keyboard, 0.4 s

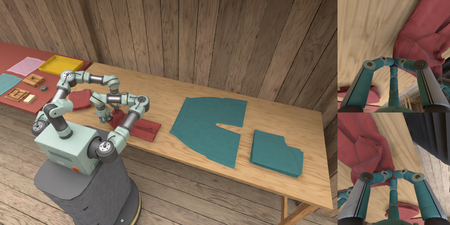R -479 1144 983, -3 99 10, -99 -2 -16, 2, tips 0 -11 144, 7 4 142, -7 3 142. L -428 1147 1116, -10 99 -5, 63 2 -78, 2, tips 0 10 144, 8 -4 143, -7 -4 143. Base. Camera 1226, -2 74 67, 100 3 0

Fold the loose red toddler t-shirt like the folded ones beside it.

R> d29 r15 s11 i1 j2 z16 L> d28 r15 s11 j2 z18
